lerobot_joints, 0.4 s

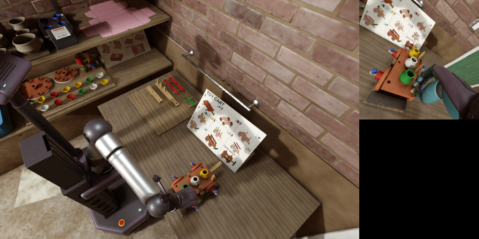R joints 56 23 -25 84 51 68 -86, 313 -452 968, 5 1 -100, 99 -16 5, 5, tips 15 35 124, 24 55 126, 6 56 125, -10 43 56, -22 41 51. Torso joints 524. Base. Camera 169 -610 1865, 34 48 -81, 81 -58 -1
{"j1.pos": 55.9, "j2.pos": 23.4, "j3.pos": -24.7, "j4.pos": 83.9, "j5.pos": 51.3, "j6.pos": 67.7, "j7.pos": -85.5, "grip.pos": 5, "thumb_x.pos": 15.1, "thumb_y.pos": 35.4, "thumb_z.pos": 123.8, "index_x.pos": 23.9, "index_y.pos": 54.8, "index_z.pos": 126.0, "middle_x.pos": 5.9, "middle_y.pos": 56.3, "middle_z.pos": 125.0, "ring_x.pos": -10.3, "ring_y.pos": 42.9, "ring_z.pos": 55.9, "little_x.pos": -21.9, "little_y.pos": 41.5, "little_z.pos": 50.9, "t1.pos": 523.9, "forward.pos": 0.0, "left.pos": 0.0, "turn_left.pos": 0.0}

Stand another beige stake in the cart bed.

{"j1.pos": 55.9, "j2.pos": 23.3, "j3.pos": -24.7, "j4.pos": 83.9, "j5.pos": 51.3, "j6.pos": 67.7, "j7.pos": -85.5, "grip.pos": 10, "thumb_x.pos": 14.8, "thumb_y.pos": 31.9, "thumb_z.pos": 124.0, "index_x.pos": 24.2, "index_y.pos": 57.9, "index_z.pos": 125.8, "middle_x.pos": 5.9, "middle_y.pos": 59.7, "middle_z.pos": 125.3, "ring_x.pos": -10.7, "ring_y.pos": 42.3, "ring_z.pos": 56.4, "little_x.pos": -21.2, "little_y.pos": 40.7, "little_z.pos": 51.8, "t1.pos": 523.9, "forward.pos": 0.0, "left.pos": 0.1, "turn_left.pos": 0.0}
